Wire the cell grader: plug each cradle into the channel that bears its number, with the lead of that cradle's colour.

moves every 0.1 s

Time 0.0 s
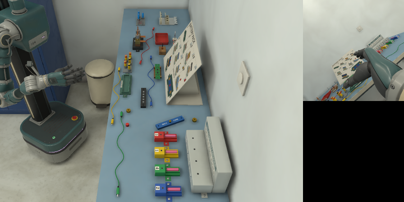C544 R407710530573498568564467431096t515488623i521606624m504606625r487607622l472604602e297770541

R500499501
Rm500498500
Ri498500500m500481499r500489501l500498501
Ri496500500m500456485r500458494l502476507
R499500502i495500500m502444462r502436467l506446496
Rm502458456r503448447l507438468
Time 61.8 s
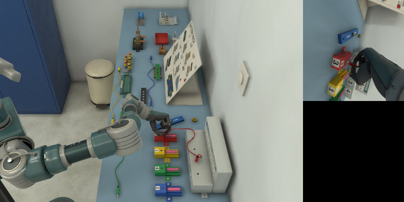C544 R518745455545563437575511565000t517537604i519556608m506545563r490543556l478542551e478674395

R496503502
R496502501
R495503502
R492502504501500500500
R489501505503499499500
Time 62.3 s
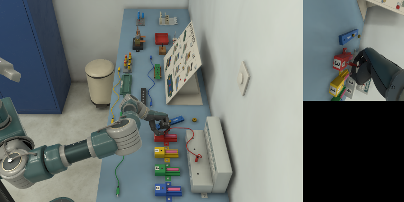C544 R517746456546563438576509564000t516538604i518557608m506545563r490543556l478542551e478675396

R487501506503499499500
R488501506503500499500
R491502504i508472475r499500500
Rt504526479i507471476
hold
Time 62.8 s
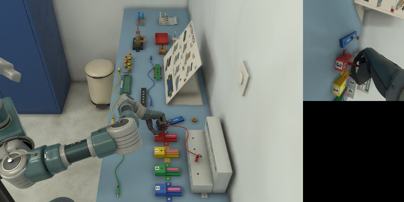C544 R514746457547565440576505565000t518538605i518558608m506545563r490543556l478542551e478675396

hold
R495503502501499500500
R495504502503499499500
R494505502504500498500
R494506502504500498500
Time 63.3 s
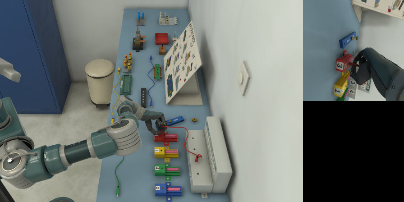C544 R514746458549566443576500565000t517539605i518559608m506545563r490543556l478542551e478675396

R495508501503499499500
R496509500503499500500
R496509500
R496511500
R496511501
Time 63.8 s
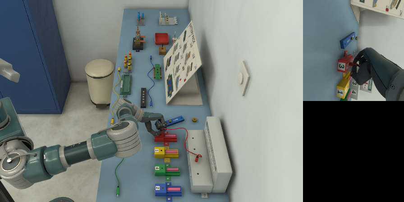C544 R514748457550568446576496565000t515540604i518559608m506545563r490543556l478542551e479676395

R496511501
hold
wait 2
R498504502t507522485i507471478m500500501r500500501l501499501
R500499502t505510494i504483489m500500502r501498503l501498503
R500498502t503495501i501500498m500499509r500499505l501498506
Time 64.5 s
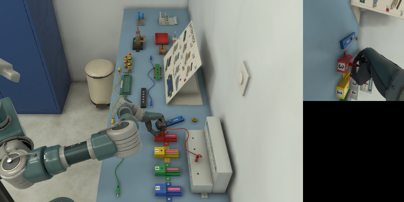C544 R514747458549568446576497565000t516537605i518558608m506545564r490542558l478541553e479676394

Rt502490502i499508499m500500508r500498506l501498507
Rt501489504i499510500m500499509r500499505
Rt501491502m500500506r500500504
Rt500497500i500502500m500499505r500500505l500500502
R499500500t500501499r500500505l500500501
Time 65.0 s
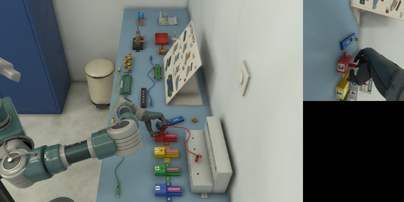C544 R514747459550568446575497566014t518526607i518567608m507543574r490541566l479539559e479676395

R497498502i500499500m499500503r500499503
R494495505
R492487508r500500499
R489478511m500500499
R485467513503501500500
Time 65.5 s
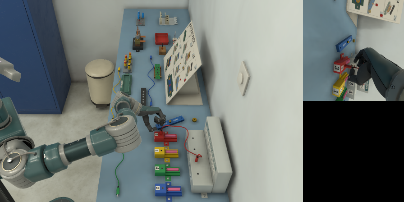C544 R510740462549568446576497565012t517528607i518566608m506543576r490540567l479539560e478673397

R482459514506503500500r500500499
R478457515510505500500m500500499
R474461516513507501500
R470468518514508501500
R467476520515508500500
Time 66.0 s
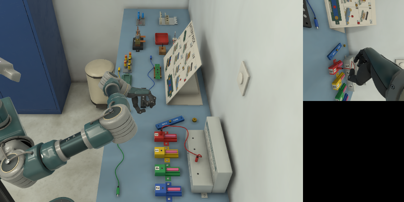C544 R497721471543580457583485554012t517528607i518566608m506543574r490540566l479539560e474664399

R463485523515508500500
R460493525515508501500
R459501526515508501500
R460507524514507500500
R463515522514507500500e489510528
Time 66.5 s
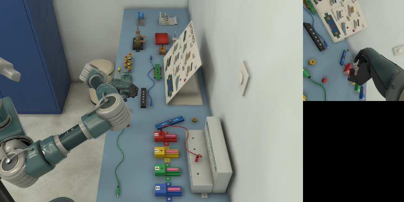C544 R475720485537590476589472536012t517528607i518566608m506543574r490540566l479539560e469665412

R467524520515508501500e488510527
R470532518515508501500
R474537516515507501500
R484537511514507501500
R494534506512506500500
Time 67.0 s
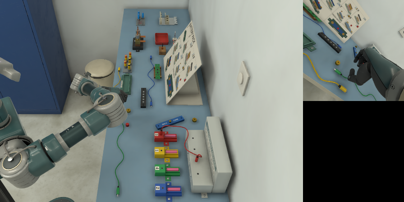C544 R463739494534594496593467514012t517528607i518566608m506543574r490540566l479539560e465675425

R500527502509504500500
R501519500506503500500
R501510499503502500500
hold
hold
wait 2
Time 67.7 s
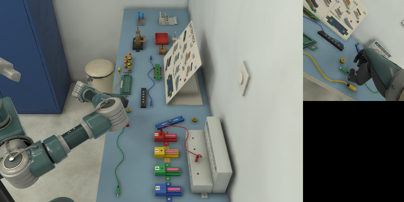C544 R463746495534594502594466508012t517528607i518566608m506543574r490540566l479539560e465681426

hold
R500500500
hold
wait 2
R500505499500501503500
R501510499500503507500
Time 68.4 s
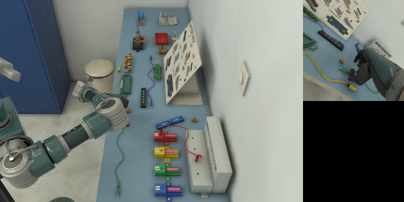C544 R464747495532595502594468508012t517528607i518566608m506543574r490540566l479539560e465682425

R501515499501504511500
R501519500501505512500
R501520499500504509500
R500518500500502505500
R499513500
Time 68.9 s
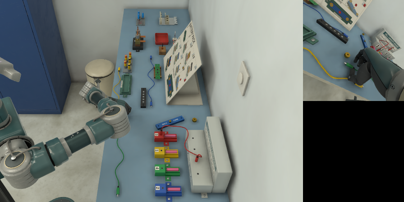C544 R464757494516599500599484501012t517528607i518566608m506543574r490540566l479539560e468689423

R499508500
R499505500
hold
R499504499
hold
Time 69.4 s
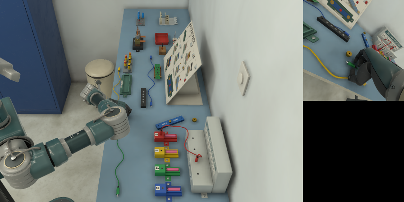C544 R464758494515599501599485501012t517528606i518566608m506543574r490540566l479539560e468690423

hold
hold
R499503500t500505500i500495500
R499502500
Ri501495500
R500501499i501495500
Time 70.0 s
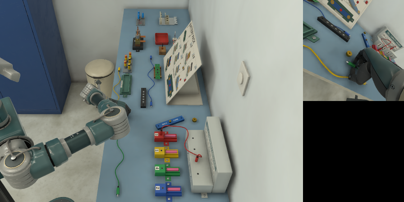C544 R464758495515599501599485501007t517531606i518562608m506543574r490540566l479539560e468690423

Ri501495500
Ri500495500
Rt500503500i500495500
Rt500504500i500495500
Rt501500500i500499499
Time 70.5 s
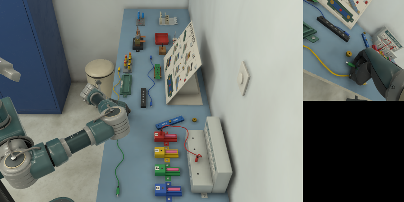C544 R464758494515599501599485501001t517533607i518556609m506543574r490540566l479539560e468690423

Rt502512494i503488492m500501498r500500498l500500499
Rt503523485i505478483m500500497r500500497l501500497
Rt505530478i507473476m500500497
Rm500500497r500500497l501501497
Ri507472475m500500497r500500497l501500497
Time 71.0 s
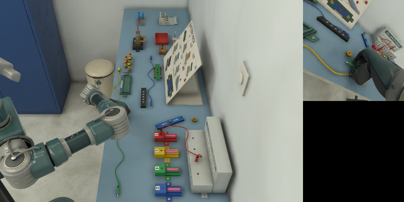C544 R464759494515599500599485501000t518536605i519556608m506543571r490540563l479539557e468690423

Rt505528478m500500497
Rm500500497r500500497l500500498
hold
Ri507471475m500500497r500501497l500500498
hold
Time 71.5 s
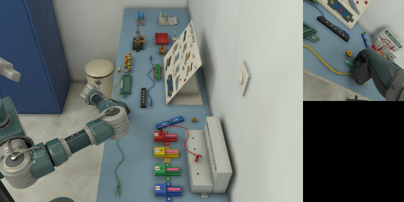C544 R464759494515599501599485501000t518537605i519556608m506543567r490540559l479540554e468690423

R499498500t505528478m500500497r500501498l500501498
R499493500
R499485500
R500477499t505528477i508470474m500501499r499501499l500501499
R500469499500499499500
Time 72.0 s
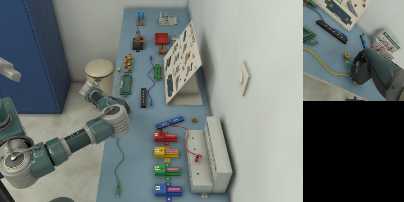C544 R464753494516599500599484501000t518537606i519556609m506544563r490541557l478541552e468686423

R502460497500499498500
R503452496500498497500i508470474m500501500r500502499
R504448495500498497500
R504447495500498497500
R504447496500498497500e495460487
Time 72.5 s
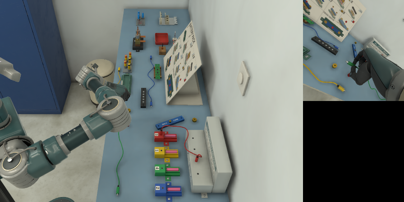C544 R467727492520598501598480504000t518537606i518556609m506545563r490543556l478541551e469671417

R504448495500497497500e493460486
R505448493500497497500
R508449491500498497500e493465481
R510450489500498496500e491464479
R511450486500498496500
